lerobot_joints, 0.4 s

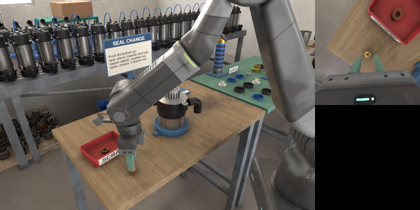R joints -7 43 88 0 49 1, 558 -9 48, 0 0 -100, 10 -100 0, 36. Torso joints 376. Camera 400 492 534, 13 -86 -49, -99 -15 -1
{"j1.pos": -6.6, "j2.pos": 42.6, "j3.pos": 88.5, "j4.pos": -0.2, "j5.pos": 49.0, "j6.pos": 1.0, "grip.pos": 33, "t1.pos": 375.8}

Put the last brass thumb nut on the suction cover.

{"j1.pos": -6.5, "j2.pos": 43.1, "j3.pos": 88.7, "j4.pos": -0.4, "j5.pos": 48.1, "j6.pos": 0.5, "grip.pos": 33, "t1.pos": 375.8}
